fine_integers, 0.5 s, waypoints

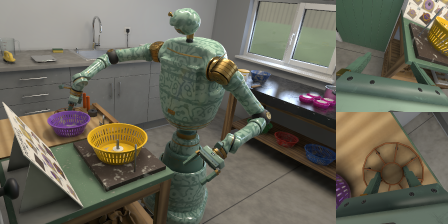R 553 -449 24, 30 -16 -94, -46 -89 0, 61. L 365 388 34, 86 -18 -48, -13 -98 13, 110. Base. Camera 1075 932 677, -64 -66 -40, -74 66 9
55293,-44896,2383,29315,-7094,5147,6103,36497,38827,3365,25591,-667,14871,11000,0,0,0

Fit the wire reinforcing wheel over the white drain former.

55364,-44807,6667,29389,-6684,5264,4874,36507,38822,3365,25594,-670,14873,11000,10,12,-3
